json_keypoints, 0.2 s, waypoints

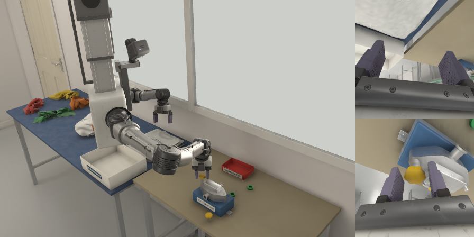R 406 -357 144, 0 0 -100, 93 -36 0, 44. L 326 221 190, -13 -32 -94, 79 -61 9, 94. Base. Camera -3 -1705 1173, 19 87 -45, 97 -25 -6
{"right": {"points": [405.3, -356.7, 264.0, 375.9, -345.4, 143.9, 435.1, -368.4, 144.0]}, "left": {"points": [342.1, 258.6, 302.9, 371.0, 186.1, 195.4, 280.9, 255.1, 185.0]}, "base": [0.0, 0.0, 0.000]}

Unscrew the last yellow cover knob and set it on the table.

{"right": {"points": [404.9, -357.2, 263.0, 386.5, -349.9, 142.9, 424.3, -364.5, 143.1]}, "left": {"points": [342.2, 258.4, 303.0, 371.1, 185.9, 195.5, 280.9, 254.9, 185.1]}}
